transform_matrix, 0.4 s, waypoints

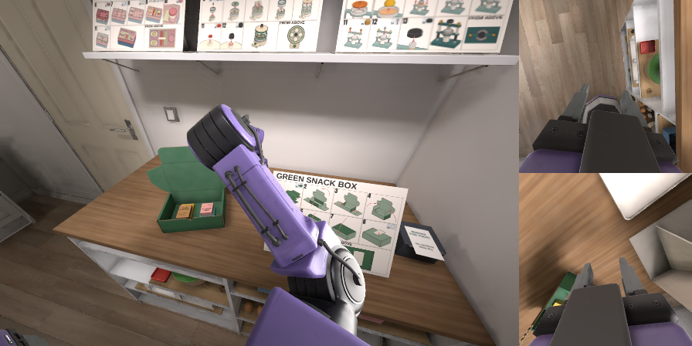R 406 -567 146, -5 -5 -100, -99 9 4, 50. L 484 112 166, 34 0 -94, -1 -100 0, 60. Base. Head -59 36. Camera 96 -75 618, 42 -69 -59, -86 -52 0
right matrix: -0.089 -0.995 -0.049 0.406 -0.994 0.092 -0.053 -0.567 0.057 0.044 -0.997 0.146; gripper: 0.050
left matrix: 0.939 -0.009 0.344 0.484 -0.009 -1.000 -0.002 0.112 0.344 -0.001 -0.939 0.166; gripper: 0.060
base: 0.000 0.000 0.000
head: -1.028 0.630

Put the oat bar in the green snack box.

right matrix: -0.543 -0.834 -0.096 0.310 -0.832 0.550 -0.078 -0.693 0.118 0.038 -0.992 0.116
